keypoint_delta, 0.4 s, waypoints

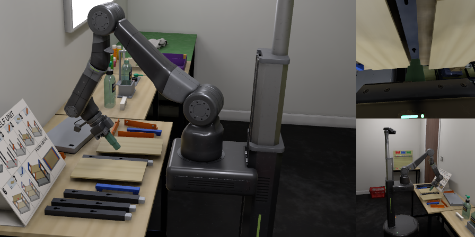R -212 818 1717, 60 80 -5, 9 0 100, 0. Base. Camera 1669, 1 37 93, 100 -3 0

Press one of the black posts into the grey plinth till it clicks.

R499520498498500500498500500 B500500500
